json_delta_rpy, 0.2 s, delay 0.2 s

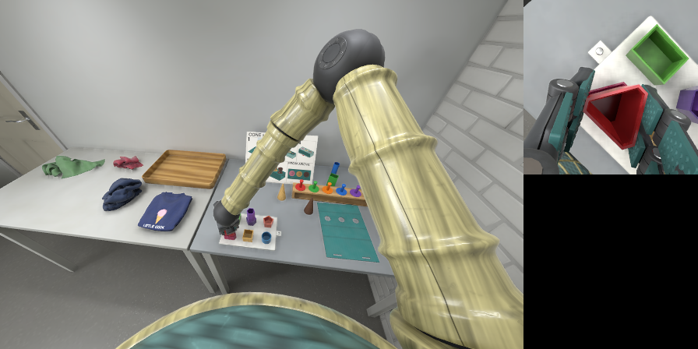R 534 215 887, 32 20 -93, 50 -86 -1, 42. Base. Camera 134 11 1570, 74 10 -66, 13 -99 0

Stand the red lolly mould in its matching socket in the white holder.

{"arm": {"position": {"x": 0.0, "y": 0.1, "z": -0.5}, "grip": 0.30}}
